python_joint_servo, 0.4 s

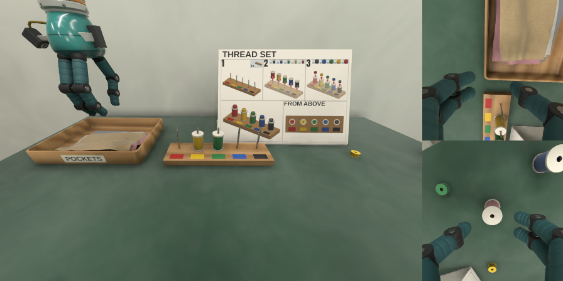R joints 59 77 -54 64 90 -82 -163, 489 -547 86, 1 1 -100, -95 30 -1, 55, tips 0 -37 146, 12 35 147, -12 35 147. L joints 98 68 -91 97 -78 76 49, 488 252 162, 1 -1 -100, 100 4 1, 44, tips 0 31 146, 12 -30 146, -12 -30 147. Torso joints 480. Base. Head 3 32. Camera 198 5 257, 85 5 -53, 5 -100 0
right.servo_j([1.029, 1.336, -0.936, 1.111, 1.574, -1.432, -2.845])
right.gripper.move(0.055)
right.move_thumb(0.000, -0.037, 0.146)
right.move_index(0.012, 0.035, 0.147)
right.move_middle(-0.012, 0.035, 0.147)
left.servo_j([1.718, 1.188, -1.585, 1.689, -1.367, 1.326, 0.862])
left.gripper.move(0.044)
left.move_thumb(0.000, 0.031, 0.146)
left.move_index(0.012, -0.030, 0.146)
left.move_middle(-0.012, -0.030, 0.147)
torso.move(0.480)
base.move(0.000, 0.000, 0.000)
head.move(0.054, 0.560)

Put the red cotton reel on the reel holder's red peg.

right.servo_j([1.022, 1.328, -0.940, 1.095, 1.564, -1.421, -2.820])
right.move_thumb(0.000, -0.036, 0.146)
right.move_index(0.012, 0.036, 0.147)
right.move_middle(-0.012, 0.036, 0.147)
left.move_thumb(0.000, 0.032, 0.146)
left.move_index(0.012, -0.031, 0.146)
left.move_middle(-0.012, -0.031, 0.147)
